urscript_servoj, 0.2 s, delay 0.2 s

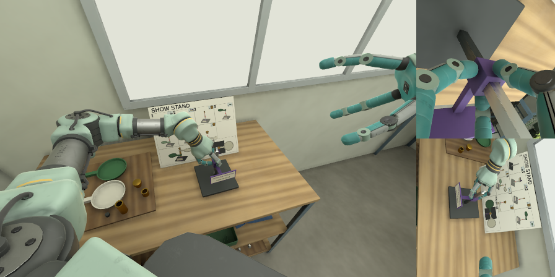R joints 81 35 -38 96 -95 106 -164, 465 -73 1352, -9 84 -54, 95 23 20, 142, tips 0 -82 147, 71 41 147, -71 41 147. L joints 73 54 -88 105 -121 62 47, 534 213 971, 29 -36 -88, 95 24 22, 26, tips 0 17 149, 15 -9 147, -22 -17 149. Torso joints 478. Base. Head 25 42. Camera 103 36 1521, 67 31 -67, 42 -91 0
servoj([1.4178, 0.6139, -0.6625, 1.6801, -1.6514, 1.8567, -2.8576]) # right
rq_move(0) # right
set_thumb([0.000, -0.082, 0.147]) # right
set_index([0.071, 0.041, 0.147]) # right
set_middle([-0.071, 0.041, 0.147]) # right
servoj([1.2655, 0.9449, -1.5372, 1.8358, -2.1069, 1.0815, 0.8134]) # left
rq_move(208) # left
set_thumb([0.000, 0.017, 0.149]) # left
set_index([0.015, -0.009, 0.147]) # left
set_middle([-0.022, -0.017, 0.149]) # left
set_torso([0.478])
set_base([0.000, 0.000, 0.0000])
set_head([0.4370, 0.7321])

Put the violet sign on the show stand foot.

servoj([1.4222, 0.6125, -0.6626, 1.6772, -1.6509, 1.8589, -2.8573]) # right
servoj([1.1505, 0.8964, -1.5804, 1.7293, -2.1395, 0.9260, 0.8325]) # left
rq_move(235) # left
set_thumb([0.000, 0.010, 0.146]) # left
set_middle([-0.015, -0.008, 0.145]) # left
set_torso([0.477])
set_base([0.000, 0.000, -0.0003])
set_head([0.4397, 0.7309])
